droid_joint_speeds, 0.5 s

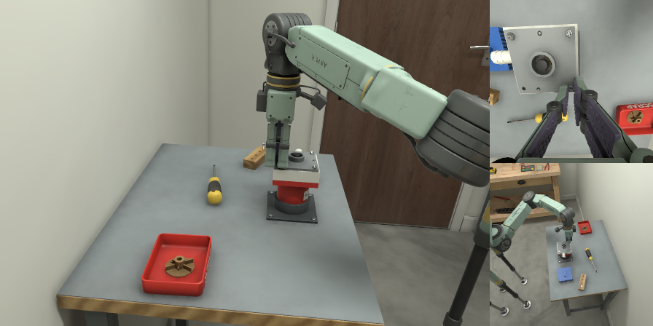R joints -43 105 74 105 71 101 126, 675 -96 138, 0 0 -100, 22 98 0, 8. Torso joints 583. Base. Camera 820 630 473, -10 -90 -43, -100 9 4

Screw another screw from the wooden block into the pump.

[0.04, -0.10, -0.08, 0.01, 0.08, 0.11, 1.09, 0.88, -0.001, 0.000, 0.000, 0.000]
